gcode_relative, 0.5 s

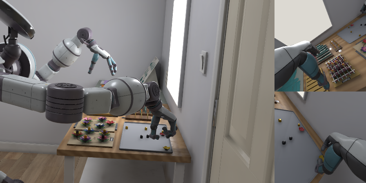R 859 -23 49, -1 0 -100, 85 52 0, 21, tips 24 29 133, 25 87 135, 8 54 93. L 501 623 242, 0 0 -100, -100 0 0, 119, tips 21 14 152, 30 -130 154, 6 -130 154. Camera 742 -1548 538, -1 98 -18, 100 2 7

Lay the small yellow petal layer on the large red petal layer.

T1 G91 G1 X18.0 Y-12.4 Z-16.6 A0.0 B0.1 C-0.5 S21.4
T2 G91 G1 X-0.1 Y0.0 Z0.0
